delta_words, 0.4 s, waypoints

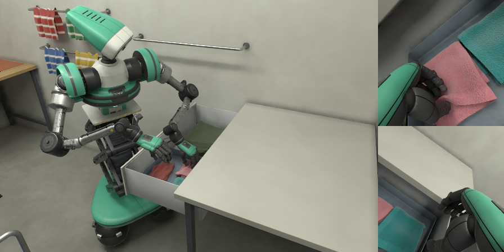R -143 738 1017, 30 95 3, 90 -27 -35, 60, tips 15 10 125, 21 84 126, 4 84 125, -12 85 121, -28 86 109. L -32 942 1215, 2 100 0, -91 2 42, 19, tips 15 -31 124, 22 -64 125, 4 -64 126, -12 -64 122, -27 -66 109. Base. Camera 976, -2 50 87, 100 4 0

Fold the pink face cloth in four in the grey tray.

R right 0 tipaway 0 open 1t500499500i500501500m500501501r500500500l500500500 L left 8 up 3 away 7 tipnear 2 ccw 1 tipright 4 open 8t500503500i500496500m500495500r500497500l500496500 B500500500
